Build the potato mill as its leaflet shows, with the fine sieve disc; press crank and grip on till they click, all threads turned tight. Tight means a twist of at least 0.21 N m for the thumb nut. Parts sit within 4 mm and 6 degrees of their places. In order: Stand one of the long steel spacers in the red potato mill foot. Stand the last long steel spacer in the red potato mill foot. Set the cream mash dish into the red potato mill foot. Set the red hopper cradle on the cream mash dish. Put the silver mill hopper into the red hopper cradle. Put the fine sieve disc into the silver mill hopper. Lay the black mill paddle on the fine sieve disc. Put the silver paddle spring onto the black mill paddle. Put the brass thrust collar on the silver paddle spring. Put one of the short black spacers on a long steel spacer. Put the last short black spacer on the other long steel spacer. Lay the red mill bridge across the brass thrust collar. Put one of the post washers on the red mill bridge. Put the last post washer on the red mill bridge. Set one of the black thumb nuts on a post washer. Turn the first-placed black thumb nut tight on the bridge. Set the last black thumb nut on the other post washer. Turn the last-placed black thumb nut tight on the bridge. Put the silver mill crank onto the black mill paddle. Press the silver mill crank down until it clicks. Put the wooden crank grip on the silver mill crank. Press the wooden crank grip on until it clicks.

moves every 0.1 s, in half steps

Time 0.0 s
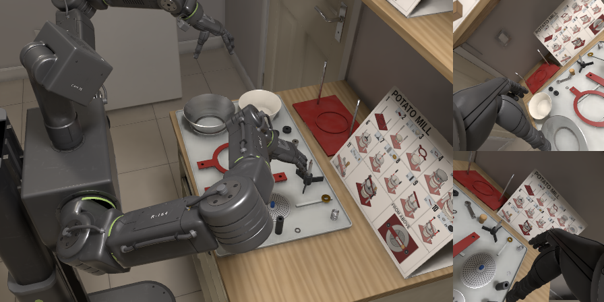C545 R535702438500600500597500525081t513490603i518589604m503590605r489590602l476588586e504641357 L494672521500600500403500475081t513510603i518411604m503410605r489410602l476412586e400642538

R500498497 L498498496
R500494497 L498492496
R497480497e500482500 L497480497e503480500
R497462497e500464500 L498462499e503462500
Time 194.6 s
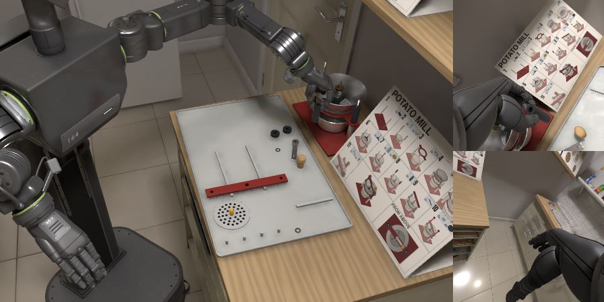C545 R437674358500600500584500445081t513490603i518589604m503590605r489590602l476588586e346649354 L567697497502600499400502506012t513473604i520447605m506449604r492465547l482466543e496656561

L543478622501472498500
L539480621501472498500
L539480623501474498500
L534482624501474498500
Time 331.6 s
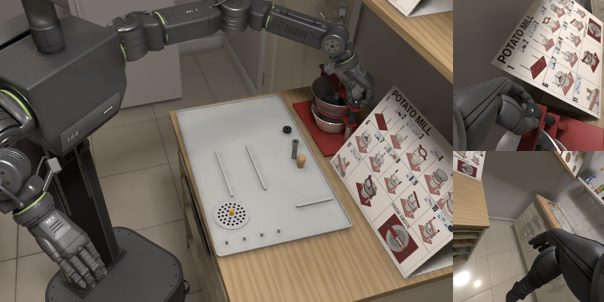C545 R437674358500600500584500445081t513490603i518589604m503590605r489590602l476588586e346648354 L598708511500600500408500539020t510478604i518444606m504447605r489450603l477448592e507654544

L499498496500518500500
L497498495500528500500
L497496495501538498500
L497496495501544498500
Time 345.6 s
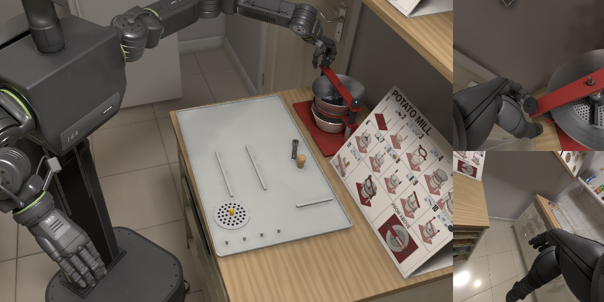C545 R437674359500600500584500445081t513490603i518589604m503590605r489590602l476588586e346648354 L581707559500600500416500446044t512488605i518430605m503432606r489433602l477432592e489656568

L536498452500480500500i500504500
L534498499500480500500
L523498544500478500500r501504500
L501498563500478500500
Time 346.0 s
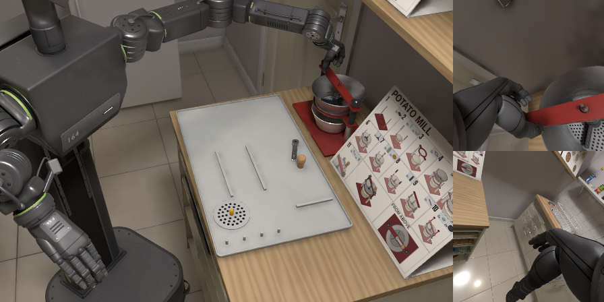C545 R437674358500600500583500445081t513490603i518589604m503590605r489590602l476588586e346648354 L587707555500600500423500437042t513488605i518434605m503434605r489432602l477432592e496660561

L482498557500480500500i500499500
L467498543
L461498522
L455498490t496496500
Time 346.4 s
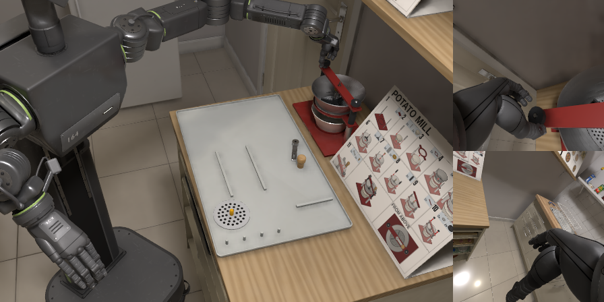C545 R437674358500600500583500445081t513490603i518589604m503590605r489590602l476588586e345648354 L584707565500600500430500429045t515491605i518433605m503434605r489433602l477432592e493658564

L465500461t497496500
L495500449t499499500
L525498449
L542498447i500504500
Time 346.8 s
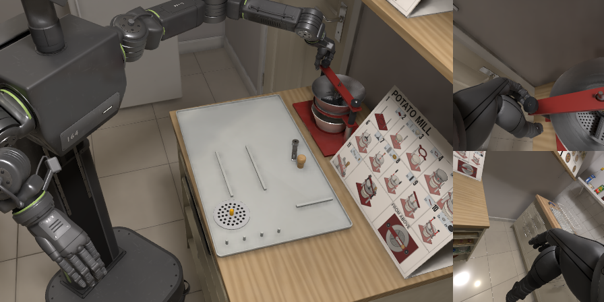C545 R437674359500600500584500445081t513490603i518589604m503590605r489590602l476588586e346648354 L582707559500600501430500428044t512487605i517430605m503431606r489433602l477432592e493659564

L540498459
L532498503m501505499
L517498542
L495498561
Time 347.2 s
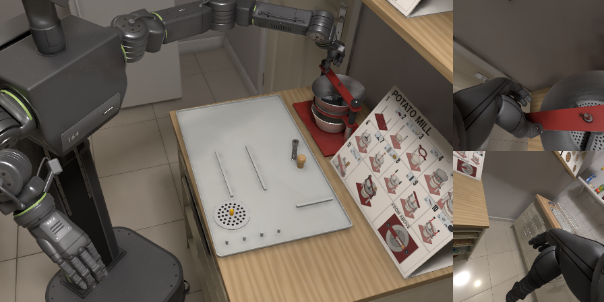C545 R437674358500600500583500445081t513490603i518589604m503590605r489590602l476588586e346648354 L588707557499600500430500429041t512487605i517434605m503434605r489433602l477432592e498661559

L476498556m500499500
L465498542
L459498520
L456498488
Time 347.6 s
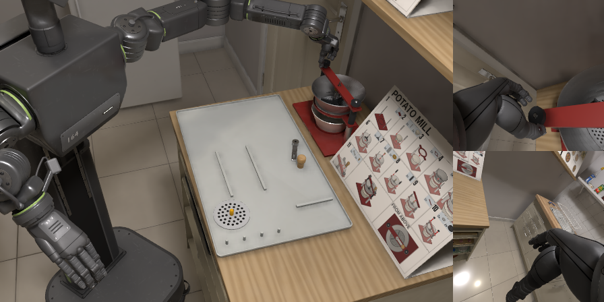C545 R437674358500600500583500445081t513490603i518589604m503590605r489590602l476588586e345648354 L584707565500600500430500429044t514490605i517434605m503433605r489433602l477432592e493659564

L465498461t498497499
L497498451
L526498451e533506470
L540500445e544512454
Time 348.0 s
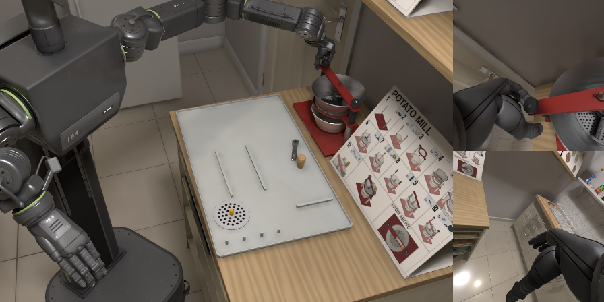C545 R437674359500600500584500445081t513490603i518589604m503590605r489590602l476588586e346648354 L582707559500600500430500428044t512487604i517430605m503431605r489433602l477432592e493658564

L540498459i501504500
L532498503m501505500r500501500
L517496542r501504500
L495496561m500501500
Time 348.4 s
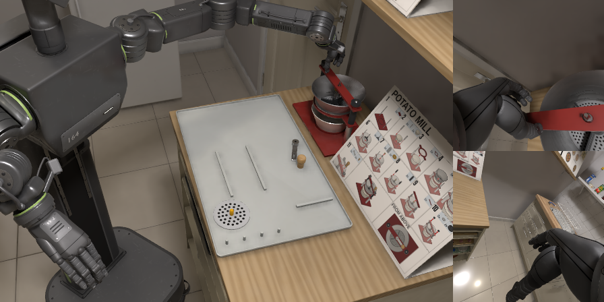C545 R437674358500600500583500445081t513490603i518589604m503590605r489590602l476588586e346648354 L588707557499600500430500429041t512487604i518434605m504434605r489433602l477432592e498660559

L476498556
L465498542i500499500
L461498520
L456500488t497496500
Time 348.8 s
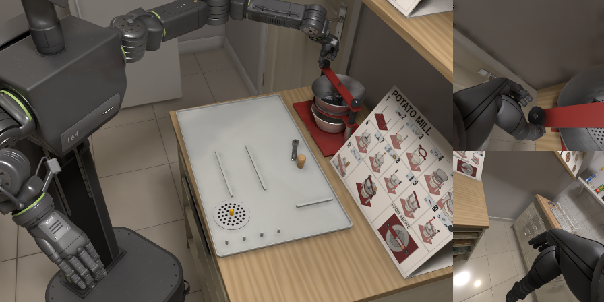C545 R437674358500600500583500445081t513490603i518589604m503590605r489590602l476588586e345648354 L584707565500600500430500429044t514490604i518433605m503434605r489433602l477432592e493658564

L465500461t498497501
L495498451
L527498449t500500501
L542498445t501500500i500504500
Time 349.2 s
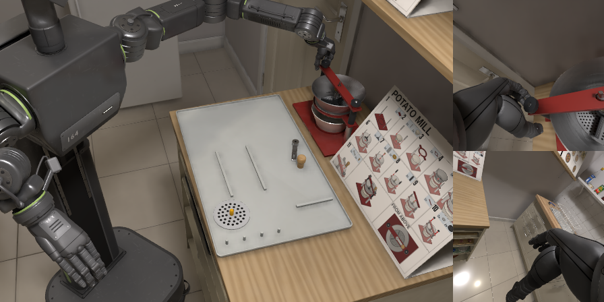C545 R437674359500600500584500445081t513490603i518589604m503590605r489590602l476588586e346648354 L582707559500600501430500428044t512488605i518430606m503432606r489433602l477432592e493658564

L540500459i500505500
L531498502i500502499
L517498544i500500499
L495496561i500499500
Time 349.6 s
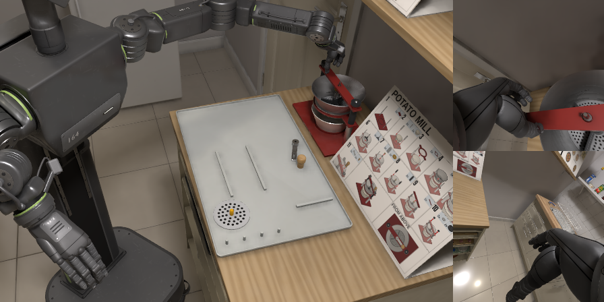C545 R437674358500600500583500445081t513490603i518589604m503590605r489590602l476588586e346648354 L588707557499600500430500429041t513488605i518434605m503433605r489433602l477432592e497660559

L478498556
L465498542
L461498520
L456500488t495496499
